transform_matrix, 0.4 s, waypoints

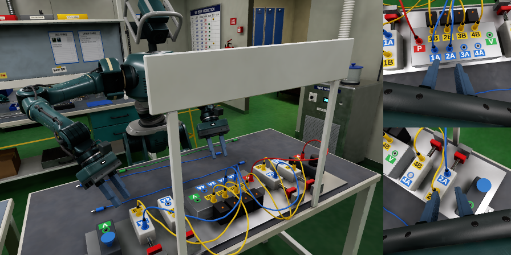R 583 -318 121, 47 36 -80, 68 -73 7, 30. L 518 41 124, 60 -10 -79, -30 -95 -10, 30. Base. Camera 1161 -384 530, -83 42 -36, 46 89 -4
right matrix: 0.563 0.676 0.475 0.583 0.575 -0.733 0.363 -0.318 0.594 0.068 -0.802 0.121; gripper: 0.030
left matrix: 0.739 -0.297 0.605 0.518 -0.297 -0.949 -0.103 0.041 0.605 -0.103 -0.790 0.124; gripper: 0.030
base: 0.000 0.000 0.000

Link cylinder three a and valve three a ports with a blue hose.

right matrix: 0.517 0.808 0.284 0.540 0.815 -0.566 0.127 -0.326 0.263 0.166 -0.951 0.114
left matrix: 0.732 -0.572 0.370 0.493 -0.628 -0.777 0.040 0.073 0.265 -0.262 -0.928 0.117
